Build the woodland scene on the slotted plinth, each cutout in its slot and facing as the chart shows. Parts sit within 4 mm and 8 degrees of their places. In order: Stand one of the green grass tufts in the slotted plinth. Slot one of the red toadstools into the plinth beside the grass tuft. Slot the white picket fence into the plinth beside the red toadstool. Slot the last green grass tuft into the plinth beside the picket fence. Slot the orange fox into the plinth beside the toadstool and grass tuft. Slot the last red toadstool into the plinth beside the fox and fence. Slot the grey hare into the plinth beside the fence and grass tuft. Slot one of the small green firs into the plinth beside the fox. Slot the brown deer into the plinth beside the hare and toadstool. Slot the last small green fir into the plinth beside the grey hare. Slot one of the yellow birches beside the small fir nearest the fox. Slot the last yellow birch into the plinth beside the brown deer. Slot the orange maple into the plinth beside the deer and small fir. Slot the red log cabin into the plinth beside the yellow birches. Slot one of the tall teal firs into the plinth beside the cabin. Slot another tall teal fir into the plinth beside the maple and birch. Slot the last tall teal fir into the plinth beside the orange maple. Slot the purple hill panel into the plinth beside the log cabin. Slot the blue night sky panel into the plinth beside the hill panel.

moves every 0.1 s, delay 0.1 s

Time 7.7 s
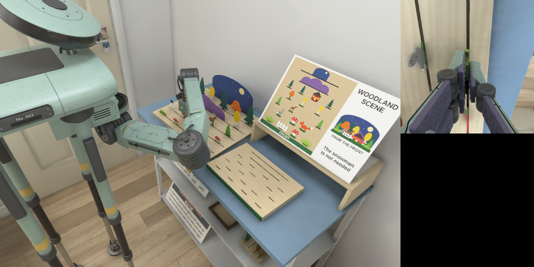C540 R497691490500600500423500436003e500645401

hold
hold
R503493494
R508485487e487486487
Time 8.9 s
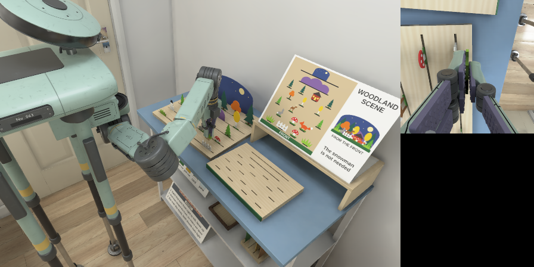C540 R518677456499600501421500438003e474635379

R531499452499502499500e477494488
R531500452e480495490
R532502451499502499500e486501492
R531504452e492508493
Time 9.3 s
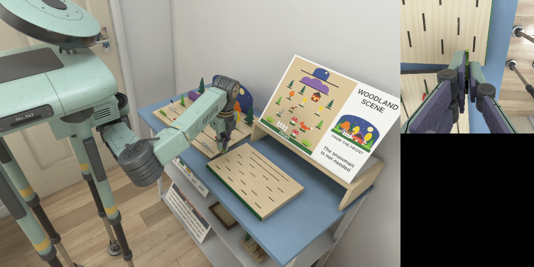C540 R530677436500600500420500440003e466635375

R531506452499502500500e496509495
R531508451e499510496
R531511453e501511497
R531514454500501499500e504510499
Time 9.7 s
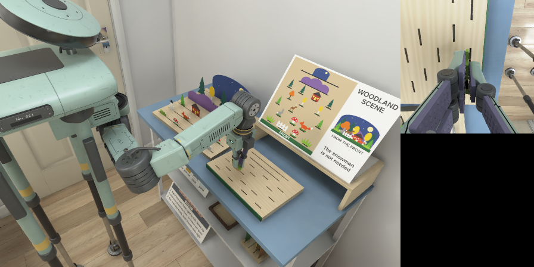C540 R543680415499600500419500441003e465639373

R529517456
R528520458499501499500
R524521465
R519520474499501499500
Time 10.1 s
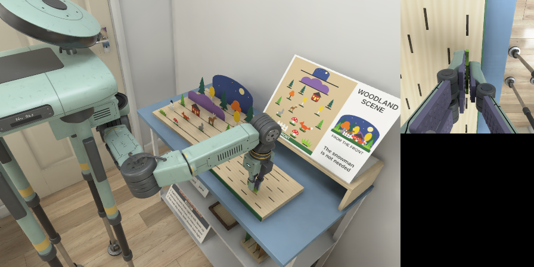C540 R554687397499600501418500443003e468643374

R511518485
R505514495
R502508500
hold
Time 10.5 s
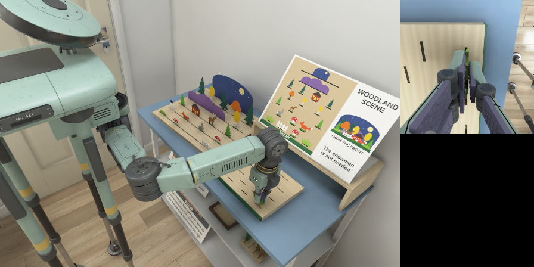C540 R556693393500600500418500443003e469646373

hold
hold
R501504500
R501508500
R501508500
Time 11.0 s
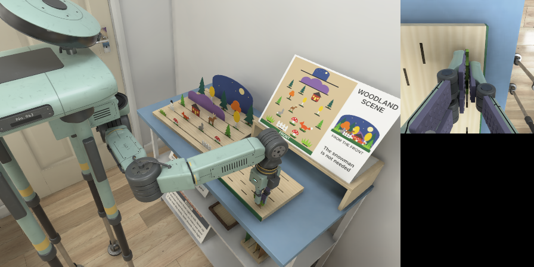C540 R557694393500600500418500443003e469647373

R500506500
hold
R500501500
hold
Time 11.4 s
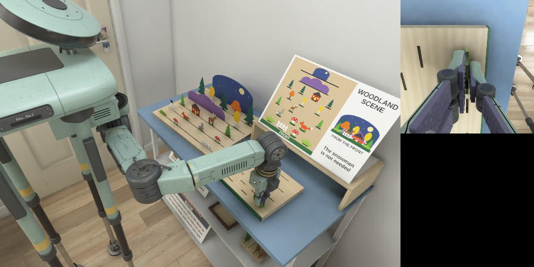C540 R557696393500600500418500443003e469648373

hold
R500504500
R500507500
R500507500
R500503501500500500510
R500501500500500500507
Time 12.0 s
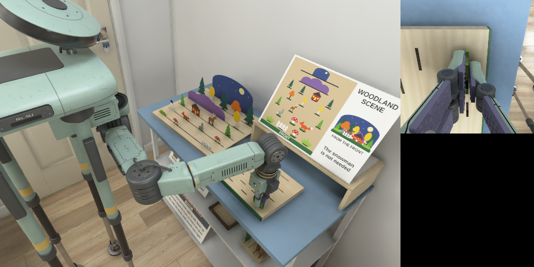C540 R557698393500600500418500443003e469649373

hold
hold
R500499500
R500490501
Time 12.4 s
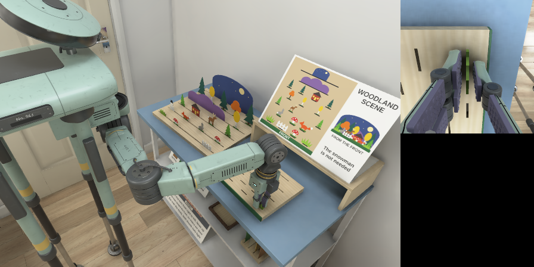C540 R557699393500600500418500443013e469649373

R500481502
R498474506
R495473514500500500511
R489477528500499500500
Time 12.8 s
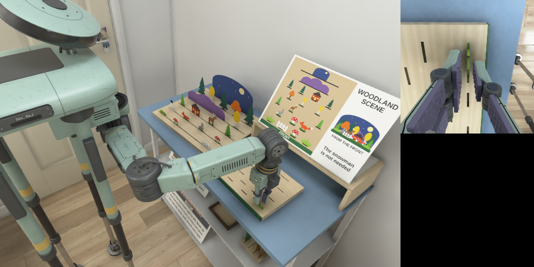C540 R557692394500600500418500443013e469646374

R484483541
R482488549500499501500
R481492551500498501500
R480495553
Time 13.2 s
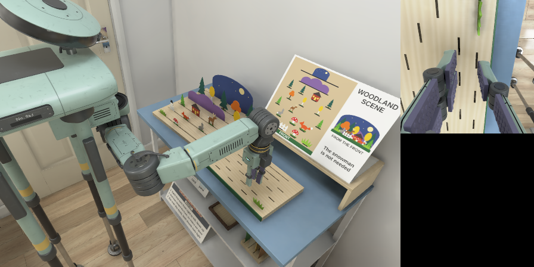C540 R551684409500600500418500442024e469641375

R480497552501498500500
R481498552501498501500
R481499553501498501500
R480500553500498500500
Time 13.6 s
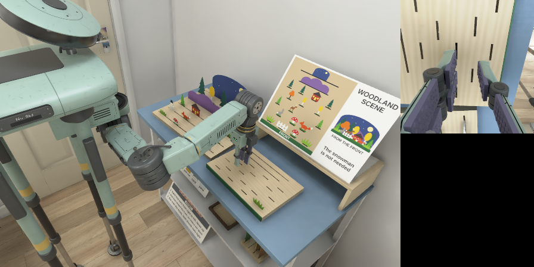C540 R543682431500600500420500440024e473639377

R480502551500498500500
R480503552501498500500
R481505551501498501500
R482507550
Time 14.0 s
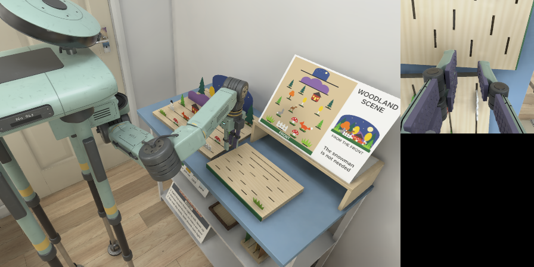C540 R535683456501600500422500437024e482635385

R483509547501499500500
R485511541501499500500
R488512532
R493513520
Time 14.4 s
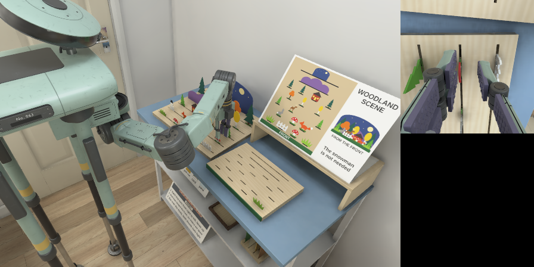C540 R529687472500600499423500436024e489634392

R496512509
R498507503
hold
hold
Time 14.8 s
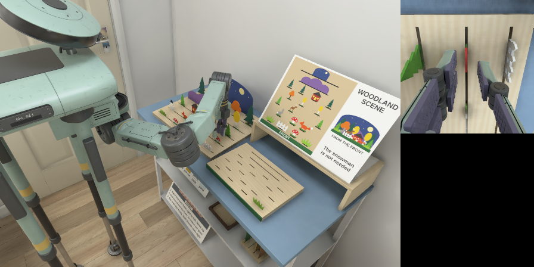C540 R527691478500600500423500436024e492636395

R501500499500499500500
hold
hold
R500505500
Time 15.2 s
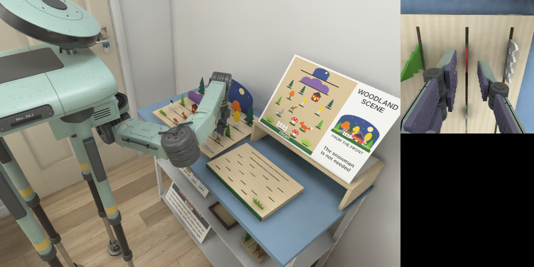C540 R527691478500600500424500435024e492636395

R500512500
R501517500
R501518500
R500514500
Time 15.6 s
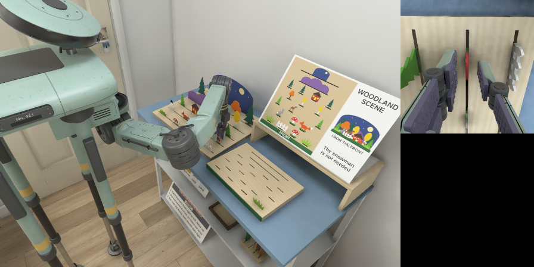C540 R527696478500600500424500435024e493638394

R499509500
hold
hold
hold
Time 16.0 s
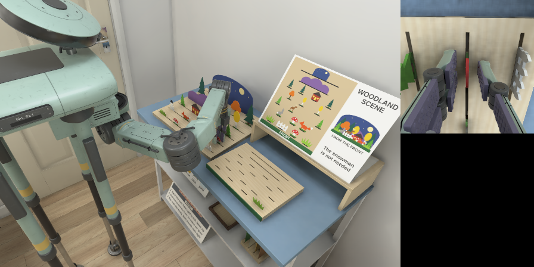C540 R527699478500600500424500435024e493640394

R500500500500501500476
hold
hold
hold
hold
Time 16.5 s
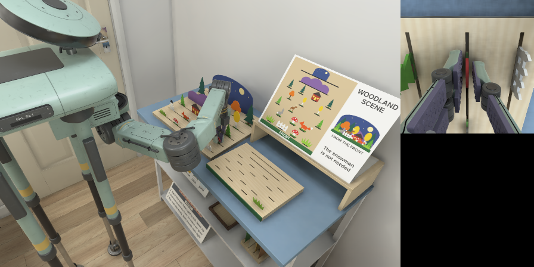C540 R527699478500600500423500436003e493640394

hold
hold
hold
R500495500
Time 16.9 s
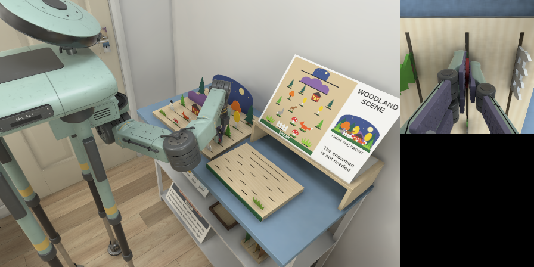C540 R527699478500600500423500436002e493640394

R500487500
R500479500
R500475500
R500480500
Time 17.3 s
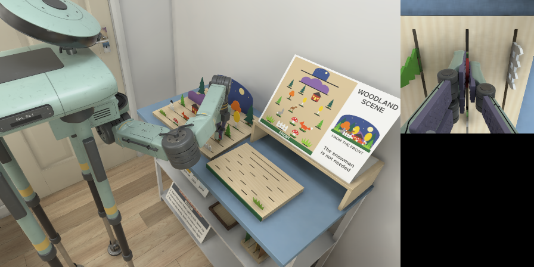C540 R527693478500600500423500436002e493637394

R500489500
hold
hold
hold
R503498492
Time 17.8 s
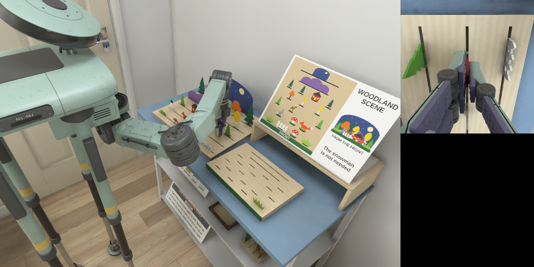C540 R527689478500600500423500436002e492635395

R506496482
R509492470
R511490461500501500500
R513490455500502500500
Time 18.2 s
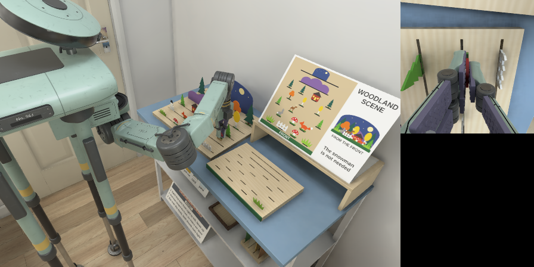C540 R529687471500600500423500436002e488636391

R515492451500502500500
R515495450499502500500
R515497450499502500500
R515499450499502500500
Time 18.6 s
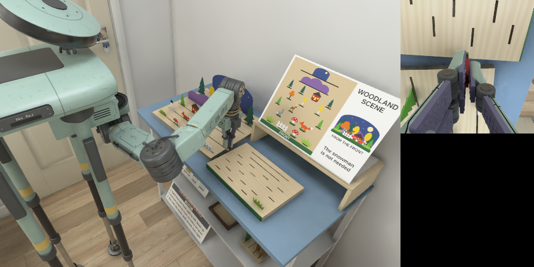C540 R534684451500600501421500438002e478638381

R515500451500503500500e480503486
R515502451
R515504451499502500500
R514507451499502500500
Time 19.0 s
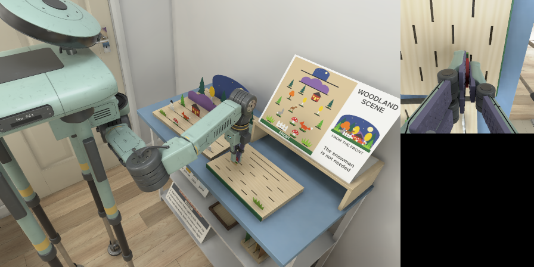C540 R541684427500600501419500441002e469640375

R513510456
R511513463499501499500
R509514472
R505513485
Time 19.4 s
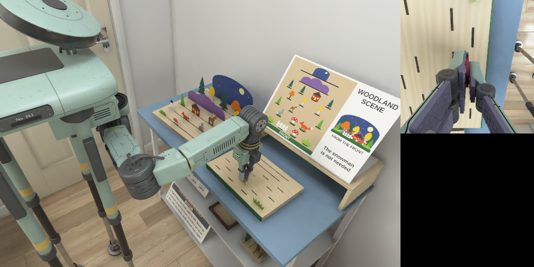C540 R545688411499600501418500443002e466643372

R502512494
hold
hold
R500500500
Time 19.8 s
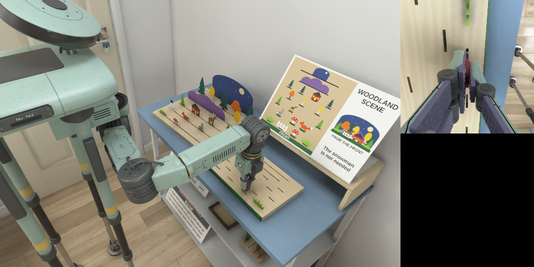C540 R547692407500600500418500443002e465646371

hold
R500501500
R500503500
R500506500
R500507500
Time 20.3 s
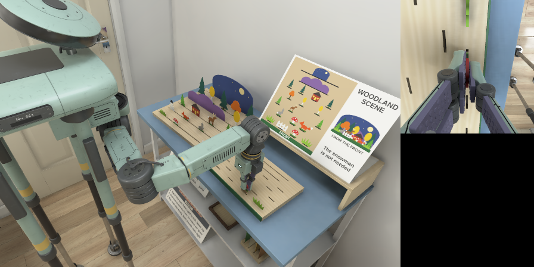C540 R547694407500600500418500443002e465646371

R500506500
hold
hold
hold
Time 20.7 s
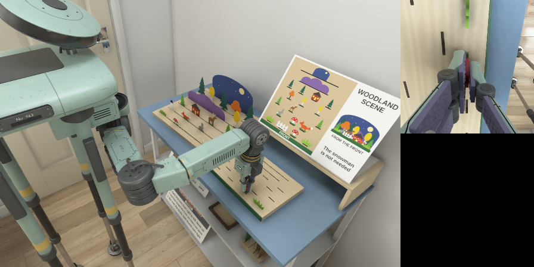C540 R547695407500600500418500443002e465647371

R500504500
R501507500
R501507500
R500504500500500500510
R500501500500500500507
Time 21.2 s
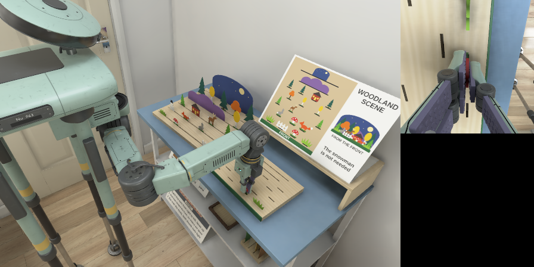C540 R547698407500600500418500443002e465648371

R500500500
hold
R500498500
R500490500
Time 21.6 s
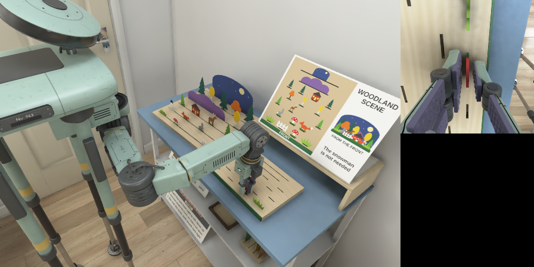C540 R547698407500600500418500443013e465648371

R499480501
R496473507
R492472515500500500511
R485476529
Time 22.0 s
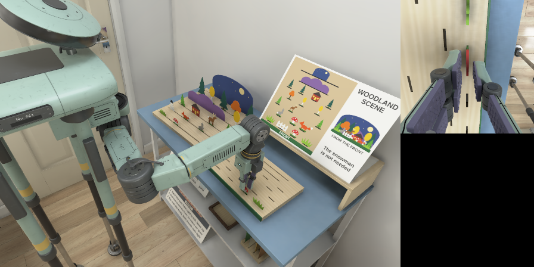C540 R546691408500600500418500443013e465645372

R478483541500499500500
R474491547500498500500
R473494550501497500500
R473498550501497501500
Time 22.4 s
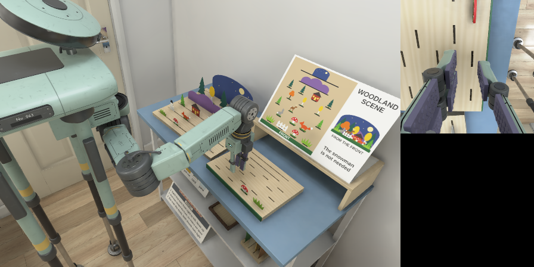C540 R538683424501600499419500442024e465640373

R473500551501497501500
R473503550500498501500
R473504550500498500500
R473508550501498500500
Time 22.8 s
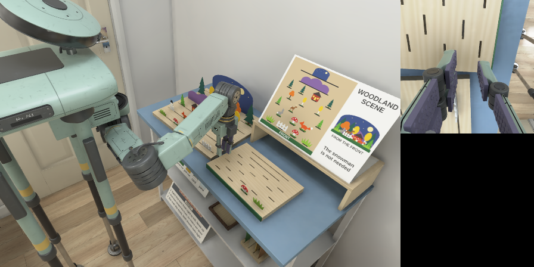C540 R526683447500600499421500438024e472636378

R475511547501498501500
R479513539501498501500e519495516
R483515531
R490514519
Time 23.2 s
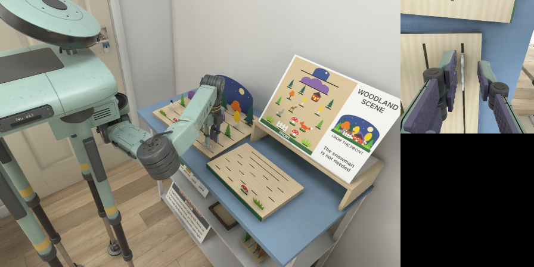C540 R517688465500600499423500436024e480634384

R495513509
R499507503
hold
hold
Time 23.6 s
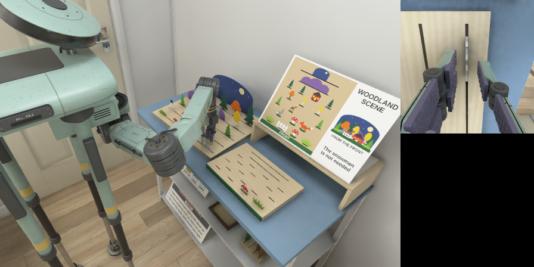C540 R515692469500600500423500436024e482635385

hold
R500506500
R500512500
R500517500
R500517500
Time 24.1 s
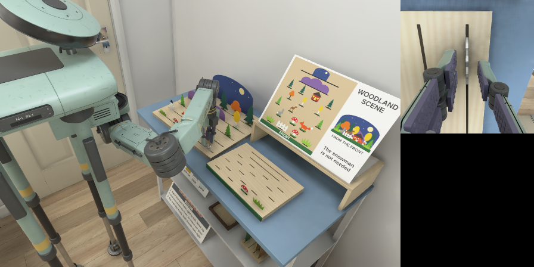C540 R515694469500600500423500436024e482636385

R500514499
R500509500
hold
hold
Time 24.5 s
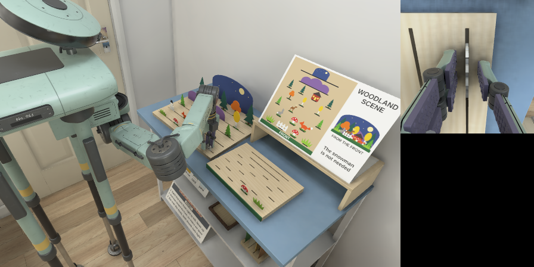C540 R515700469500600500423500436024e483639384

hold
R500500500500500500476
hold
hold
hold
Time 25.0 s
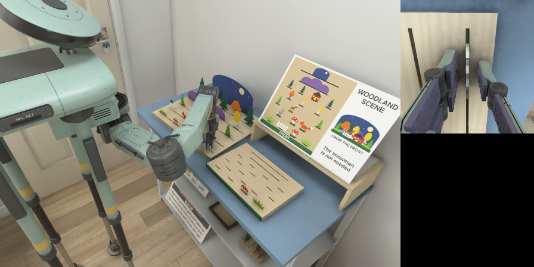C540 R515700469500600500423500436019e483639385

hold
hold
hold
hold
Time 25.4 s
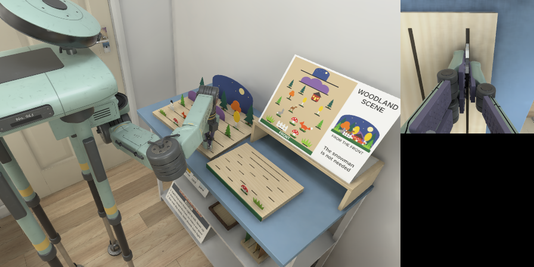C540 R515700469500600500423500436002e483639385

R500495500
R500487500
R500479499
R500476499
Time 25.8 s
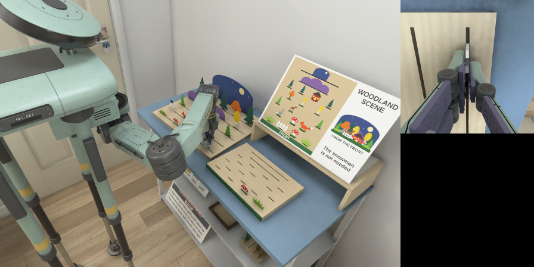C540 R515698469500600500423500436002e482638385

R500480500
R500490501
hold
R500500500
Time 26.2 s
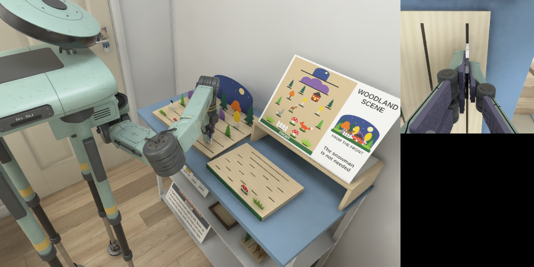C540 R515690469500600500423500436002e482634385

hold
R501496497
R504489493
R509484483
R515484470500501500500
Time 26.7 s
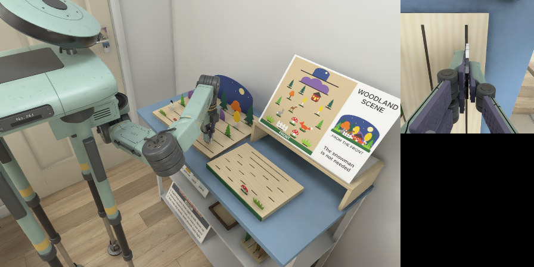C540 R515688468500600500423500436002e481634384

R519487459500502500500
R522493454500503500500
R523498452499504500500
R524502451499504500500
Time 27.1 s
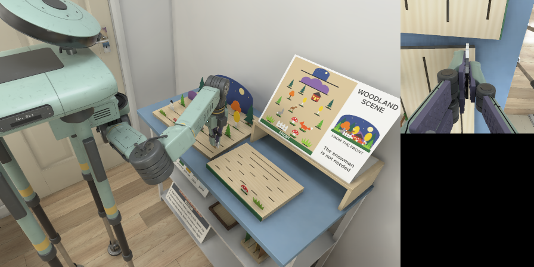C540 R522683453500600501422501438002e472636378

R523506452499503500500
R523511453499503500500e485509489
R519515460499502499500e488508492
R515517469
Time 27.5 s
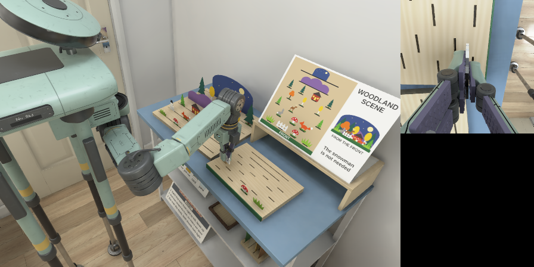C540 R532685432499600501419500442002e465640373

R510517480499501499500
R505515491
R501511498
hold
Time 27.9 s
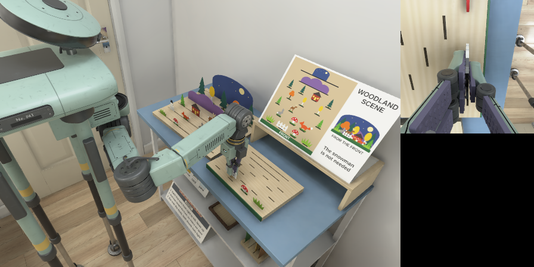C540 R536692423500600500418500443002e463644371

hold
hold
R500503500
R500506500
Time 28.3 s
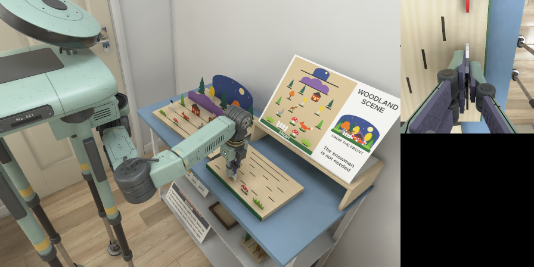C540 R536693423500600500418500443002e463645371

R500507500
R500506500
hold
hold
